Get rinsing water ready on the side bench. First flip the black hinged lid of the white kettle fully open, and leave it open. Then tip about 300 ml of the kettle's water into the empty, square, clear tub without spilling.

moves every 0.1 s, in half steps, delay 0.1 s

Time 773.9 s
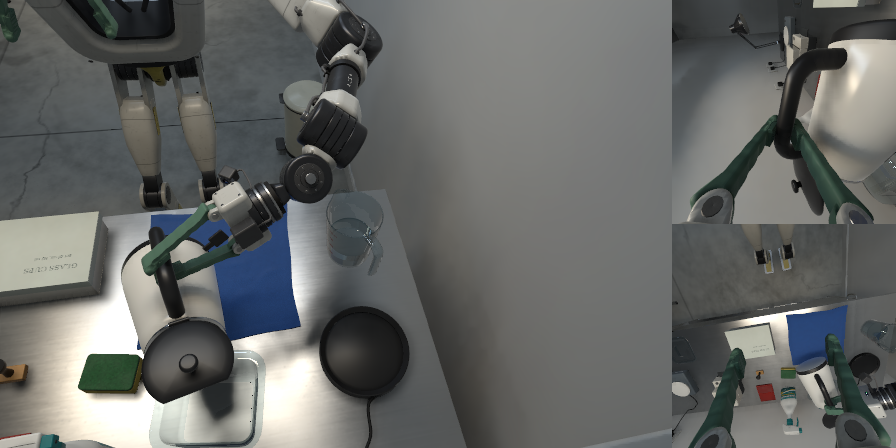C556 R399605398500600500598500519124e327517428 L442642316419523446534593489014e511625435

L508488491513498506500
L508488491510500507500
L507488490510500507500
L506484487513500506500
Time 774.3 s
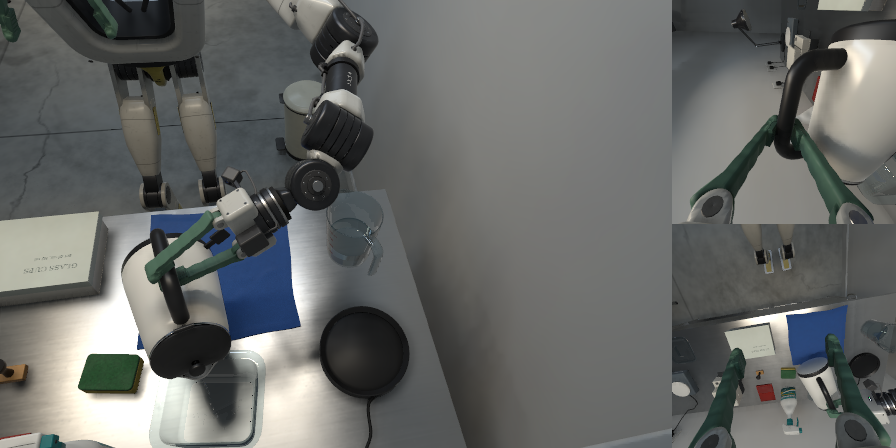C556 R399605398500600500598500519124e327517428 L444641314418525448531595496014e508621431

L507486488513500506500
L506486487512500507500
L507490490512500507500
L507488490513500506500
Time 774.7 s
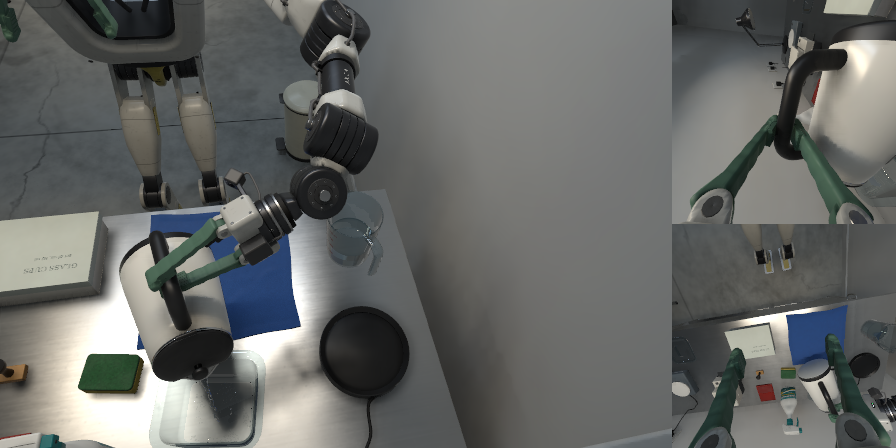C556 R399605398500600500598500519124e327517428 L446640310417526450528596504014e503615426

L509488489513500506500e467462475
L505488489511500505500e465466474
L504490491509500504500e464472478
L502490494
